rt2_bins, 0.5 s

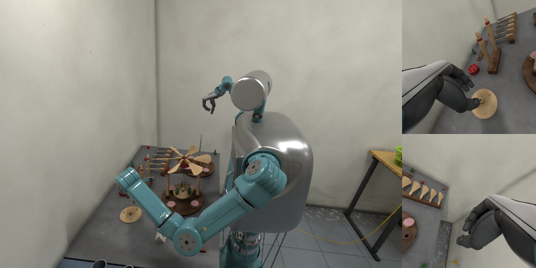R 270 -520 325, 0 0 -100, 90 -43 0, 6, tips 13 17 124, 20 36 109, 5 38 107. L 547 92 118, -12 -13 -98, -71 70 -1, 28, tips 15 -25 124, 21 -68 125, 4 -68 125. Base. Camera 241 756 784, 4 -90 -44, -99 -8 7

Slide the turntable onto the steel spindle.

0 128 128 128 128 128 128 240 128 128 128 128 128 128 128 128 128 140 120 85 126 132 74 181 128 128 128 128 128 128 128 128 128 128 128 128
